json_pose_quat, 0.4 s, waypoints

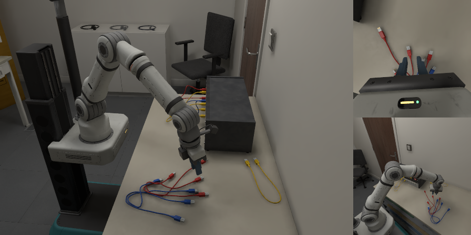R 577 -294 73, 16 10 -98, 54 -84 0, 25. Base. Camera 629 -1067 745, -13 85 -51, 99 15 -1
{"arm": {"position": [0.577, -0.294, 0.073], "rotation": [0.025, -0.955, -0.280, -0.094], "gripper": 0.025}, "base": [0.000, 0.000, 0.000]}

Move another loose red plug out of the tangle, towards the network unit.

{"arm": {"position": [0.583, -0.279, 0.070], "rotation": [0.028, -0.935, -0.344, -0.083]}}
